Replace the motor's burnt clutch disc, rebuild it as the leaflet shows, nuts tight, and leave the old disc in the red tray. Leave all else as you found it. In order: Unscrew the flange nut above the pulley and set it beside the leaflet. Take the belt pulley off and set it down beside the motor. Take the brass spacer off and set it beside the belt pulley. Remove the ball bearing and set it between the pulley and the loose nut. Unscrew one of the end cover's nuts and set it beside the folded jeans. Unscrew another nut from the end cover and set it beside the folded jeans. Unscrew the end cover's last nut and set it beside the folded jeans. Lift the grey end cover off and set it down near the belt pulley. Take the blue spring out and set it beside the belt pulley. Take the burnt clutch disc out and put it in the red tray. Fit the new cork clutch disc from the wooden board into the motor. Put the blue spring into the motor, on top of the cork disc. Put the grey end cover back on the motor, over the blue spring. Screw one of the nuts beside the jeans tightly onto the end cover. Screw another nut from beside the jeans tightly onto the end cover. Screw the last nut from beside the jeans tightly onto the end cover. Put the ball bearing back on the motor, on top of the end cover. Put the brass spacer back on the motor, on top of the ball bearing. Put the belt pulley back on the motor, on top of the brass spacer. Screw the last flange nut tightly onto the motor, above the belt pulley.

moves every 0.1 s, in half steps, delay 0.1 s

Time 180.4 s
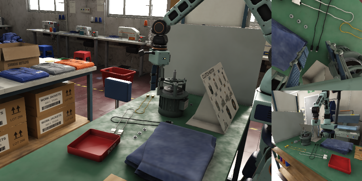C518 R529582522499600500466499594060e592459492

R536434555500538500500
R538438556498538499500
R538440558499538497500
R541448562501536498500
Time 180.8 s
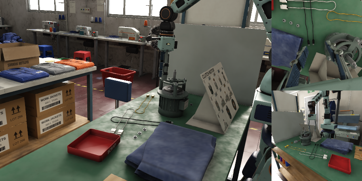C518 R537568534499600500494500600060e601454492

R543454563501536498500
R546460566500538500500
R546470571500538500500
R547484569500536500500
